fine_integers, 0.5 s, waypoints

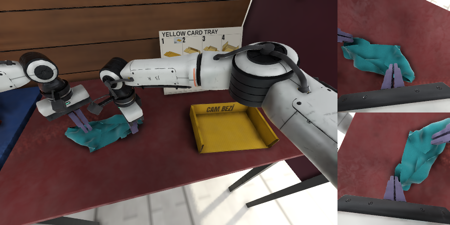R 457 136 46, 5 3 -100, 80 60 6, 2. L 455 317 56, 0 0 -100, -67 74 0, 4. Base. Head 0 49. Camera 148 0 496, 66 0 -75, 0 -100 0
45684,13647,4605,13960,27808,778,204,45475,31678,5613,11275,-29308,54,381,0,0,0,-12,8496

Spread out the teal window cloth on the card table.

45700,13628,4584,13958,27812,772,0,45669,31050,2569,11581,-29187,51,4173,-2,-1,-1,-22,8479
